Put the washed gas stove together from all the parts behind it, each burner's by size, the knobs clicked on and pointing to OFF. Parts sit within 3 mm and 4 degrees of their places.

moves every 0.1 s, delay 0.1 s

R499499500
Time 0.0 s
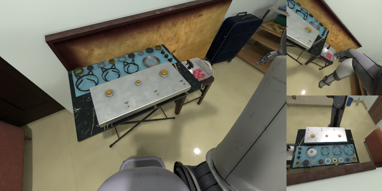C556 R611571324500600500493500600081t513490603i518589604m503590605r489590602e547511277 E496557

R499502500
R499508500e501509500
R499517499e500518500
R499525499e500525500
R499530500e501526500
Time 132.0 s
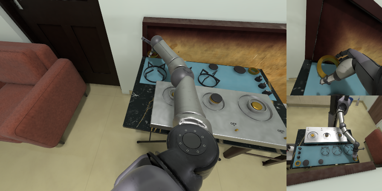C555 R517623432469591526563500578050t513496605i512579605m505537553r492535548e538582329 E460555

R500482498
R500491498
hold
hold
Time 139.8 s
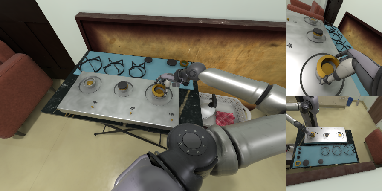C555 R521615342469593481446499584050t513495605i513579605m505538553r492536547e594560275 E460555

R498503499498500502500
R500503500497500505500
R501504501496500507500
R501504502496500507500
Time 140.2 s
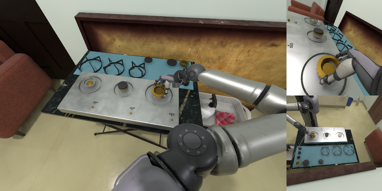C555 R520616342466591478446500584050t513495605i513579605m505538553r492536547e594560275 E460555

R501503501
hold
hold
hold
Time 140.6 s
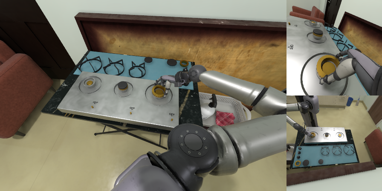C555 R521617342461589476446499584050t513496605i513579605m505538553r492536547e594563276 E460555

Rt501516502i501483501
R499499500t500505501i500494501
Rt500499500i500501500
Rt500498500i500502500
Rt500497499i500503500
R499498499t500498499i500504500
R499493499t500497499i500506498m500499504r500499504
R499486501m500499506r500497505
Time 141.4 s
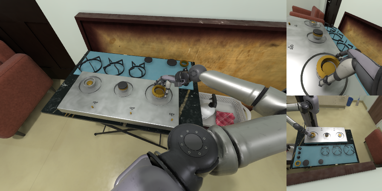C555 R521617342461589475446499584057t513492604i513585605m505538553r492536547e594563275 E460555

R502477507500502500500m500499507r500498506
R505472515500505500500i500502500m500500505r500499504
R512478530500511500500m500500504r500500504
R517488544500516499500
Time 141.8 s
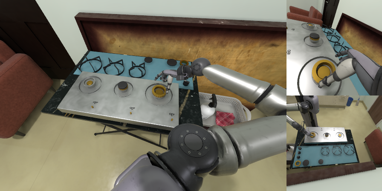C555 R522609346460589477449499586061t513489603i513589604m505536560r492534553e594562275 E460555

R521498553500519499500
R521505555500520499500
R522509555500520498500
R522512555500521498500
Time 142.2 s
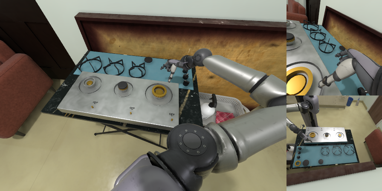C555 R530608365457589486470500595061t513489603i513589604m505536562r492534555e592561282 E460555

R521513555501521498500
R521515554501520498500
R521516554501520498500
R521517554500520498500
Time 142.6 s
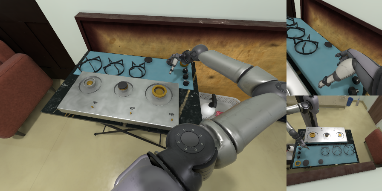C555 R538613385456590497495501600061t513489603i513589604m505536562r492534555e588563293 E460555

R521518554500520499500
R521519554501520499500
R521519553501520498500
R520519552501520498500
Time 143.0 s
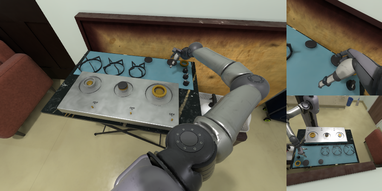C555 R546620405458590507519501598061t513489603i513589604m505536562r492534555e581568305 E460555

R518518547501518498500
R516516541501515498500
R512513531501512498500
R508509522500509499500
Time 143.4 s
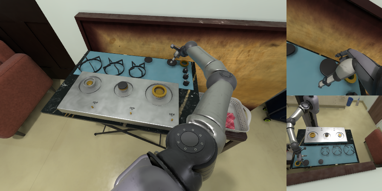C555 R552626422462591516539501592061t513489603i513589604m505536562r492534555e568576317 E460555

R504505512500505499500
hold
hold
hold
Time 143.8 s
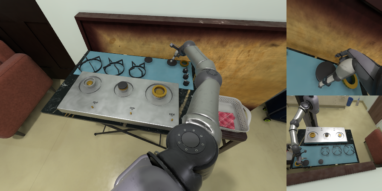C555 R554629426463591518545501589061t513489603i513589604m505536562r492534555e560579322 E460555

hold
hold
hold
R500499498
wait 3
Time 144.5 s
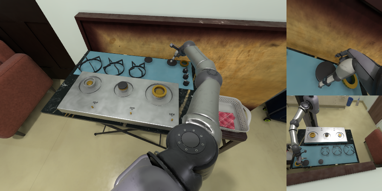C555 R554629426464591518545500589061t513489603i513589604m505536562r492534555e560579322 E460555

R499505498501501500500
R499511498501502500500
R500516498
R500517498e496511501
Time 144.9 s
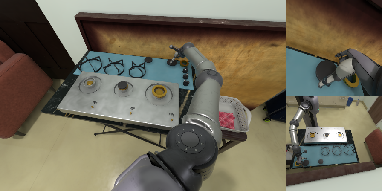C555 R554631426464591519546500589061t513489603i513589604m505536562r492534555e560579322 E460555

R499516499500501500500
R499513499
R499509499
R499507499
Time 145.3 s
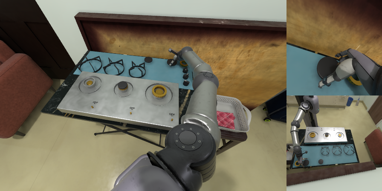C555 R554637426464591519547500588061t513489603i513589604m505536562r492534555e559583322 E460555

hold
R500501499
hold
hold
hold
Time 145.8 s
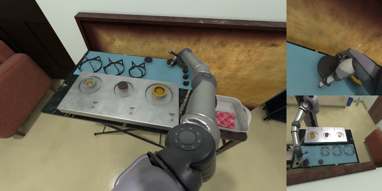C555 R554639426464591520547500588061t513489603i513589604m505536562r492534555e558584323 E460555

R499499499500499499500t500510501i500496501
R499499499500498499500
hold
R500498499500499500500t500501500i500493500
hold
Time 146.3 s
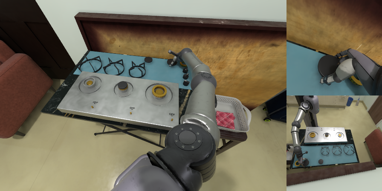C555 R554639426464591519546500589051t513497604i513585605m505536562r492534555e558584323 E460555

Rt500506501i500496501
Rt500517501i500491502m500500498r500500499
Rt500525500i500484502m500500497r500500497
Rt501525500i501478502
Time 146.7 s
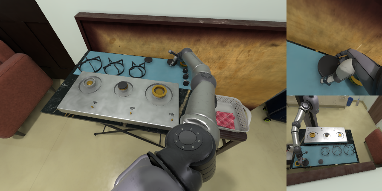C555 R554639426464591519545500589049t513498604i513582605m505536562r492534555e557584323 E460555

R499499499m500500497
Rt501523499i501477501m500500497r500500498
R499498499i501477501r500500498
R499493499m500500497r500500498
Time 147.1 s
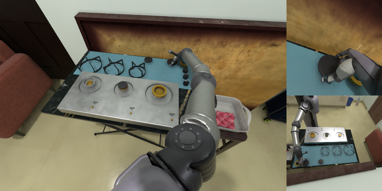C555 R554639426464591519545500589047t513500605i512582605m505536557r492534552e557584323 E460555

R499486497500499500500
R496477490500497500500m500500498r500500498
R493472479500494500500m500500498
R487469466500490500500
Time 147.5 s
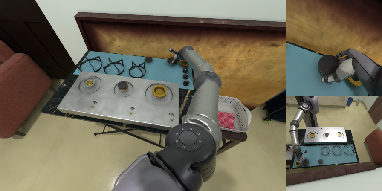C555 R553634424464592518543500590047t512500604i512582605m505537555r492534550e560581321 E460555

R483469455500486500500m500501498r500501498
R480471449500484500500
R479474446500483501500
R478477445500482501500
